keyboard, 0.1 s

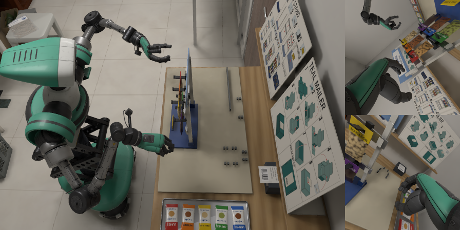R -114 1046 566, 26 97 -1, 96 -26 -5, 30, tips 15 24 125, 23 69 125, 7 69 125, -10 40 66, -21 39 59. L -91 934 1007, 100 0 -9, 9 0 100, 60, tips 15 -10 125, 24 -84 125, 6 -84 125, -10 -40 66, -21 -39 60. Base. Camera 2079, -6 82 57, 100 7 0

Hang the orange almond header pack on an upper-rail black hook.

esc
